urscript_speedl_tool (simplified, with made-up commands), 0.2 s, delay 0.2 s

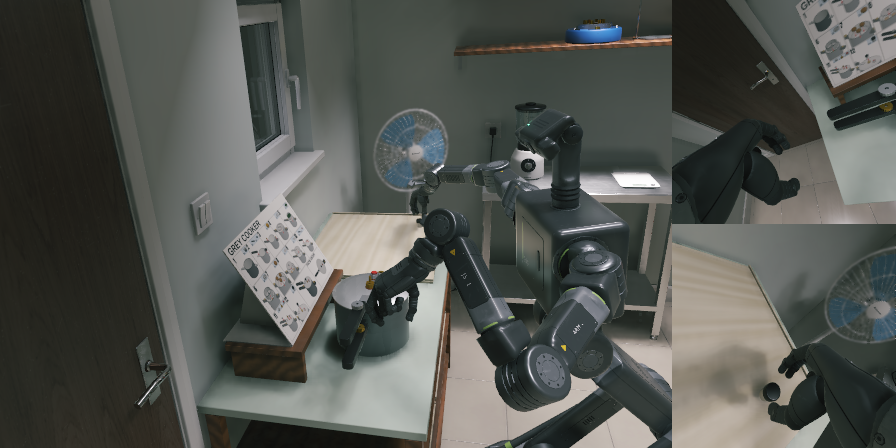R 289 843 2109, 0 100 0, -39 0 92, 45, tips 15 17 124, 23 76 125, 6 77 125, -10 40 66, -21 39 60. L 77 606 958, 0 100 -1, 100 0 4, 44, tips 15 -17 124, 24 -76 125, 6 -77 126, -10 -41 66, -21 -39 60. Base. Camera 911, -3 38 92, 100 7 0

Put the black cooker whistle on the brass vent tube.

right: speedl(in_tool([0.001, -0.003, 0.002, 0.00, 0.00, 0.00]), a=5)
right: rq_move(136)
right: set_thumb([0.000, 0.000, 0.000])
right: set_index([0.000, 0.000, 0.000])
right: set_middle([0.000, 0.000, 0.000])
right: set_ring([0.000, 0.000, 0.000])
right: set_little([0.000, 0.000, 0.000])
left: speedl(in_tool([0.000, 0.000, 0.000, 0.00, 0.00, 0.00]), a=5)
left: rq_move(138)
left: set_thumb([0.000, 0.000, 0.000])
left: set_index([0.000, 0.000, 0.000])
left: set_middle([0.000, 0.000, 0.000])
left: set_ring([0.000, 0.000, 0.000])
left: set_little([0.000, 0.000, 0.000])
set_base([0.000, 0.000, 0.00])
